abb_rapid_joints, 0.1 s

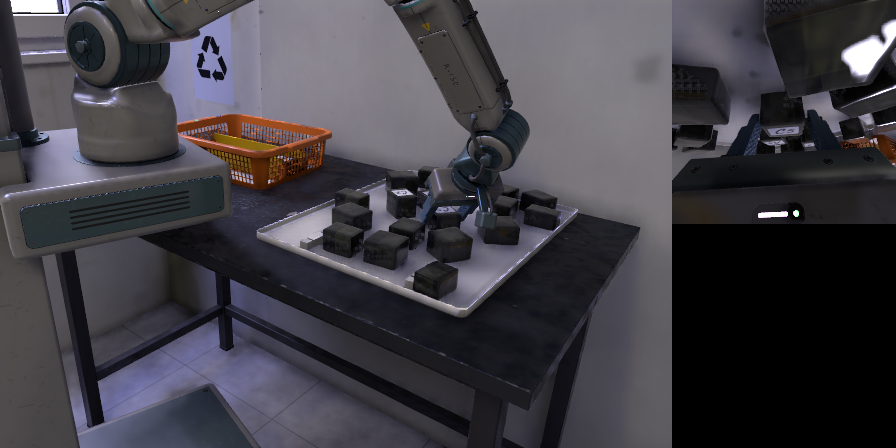R joints 59 60 23 92 23 49 -130, 516 -246 36, 25 60 -76, -92 39 0, 58. Torso joints 523. Base. Camera -158 -853 379, 54 75 -38, 82 -58 3
MoveAbsJ [59.2,59.8,22.8,92.2,23.4,49.1,-129.9], vmax, fine, tool0;
g_MoveTo 57.5;
Set_torso [522.6];
Set_base [0.0,0.0,0.0];

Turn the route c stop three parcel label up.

MoveAbsJ [46.9,51.8,13.7,97.9,17.5,38.9,-119.0], vmax, fine, tool0;
Set_base [0.1,0.0,0.0];
